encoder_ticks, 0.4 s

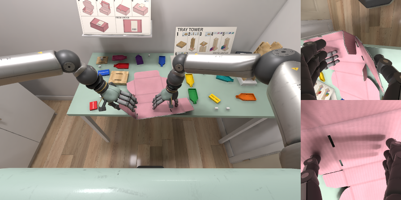R joints 84 25 -107 89 -65 -2 62, 530 -88 853, -1 10 -99, -4 99 11, 122, tips 0 -69 148, 23 71 148, 0 71 148, -23 71 148. L joints 91 54 -105 114 -53 14 49, 454 130 954, -10 -51 -86, 18 84 -52, 89, tips 0 54 145, 23 -53 147, 0 -53 147, -23 -55 146. Torso joints 789. Base. Head 0 56. Camera 129 5 1503, 56 0 -83, 0 -100 0
3005,2330,831,3063,1308,2025,2748,122,0,-69,148,23,71,148,0,71,148,-23,71,148,3078,2657,850,3342,1449,2212,2609,89,0,54,145,23,-53,147,0,-53,147,-23,-55,146,789,0,0,2048,2049,2685

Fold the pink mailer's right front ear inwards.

2925,2643,901,3194,1519,2213,2557,126,0,-77,145,23,74,147,0,74,147,-23,73,147,3152,2524,837,3322,1325,2213,2543,123,0,75,145,23,-71,147,0,-69,147,-23,-68,147,789,0,0,2048,2049,2685
